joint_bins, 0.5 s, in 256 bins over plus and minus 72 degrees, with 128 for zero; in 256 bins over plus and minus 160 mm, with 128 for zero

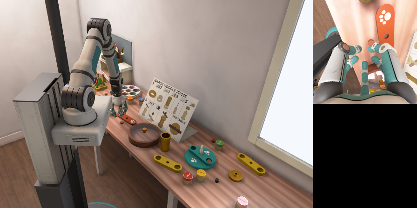R joints -79 44 114 0 22 102, 149 457 91, 0 0 -100, 93 -38 0, 37, tips 0 -26 147, 25 -8 147, 16 22 147, -16 22 147, -25 -8 147. Torso joints 860. Base. Camera 393 -891 1004, 1 85 -52, 100 1 4

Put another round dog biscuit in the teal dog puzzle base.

128 136 125 120 120 136 60 128 128 128 128 128 128 128 128 128 128 128 128 128 128 128 128 128 128 128
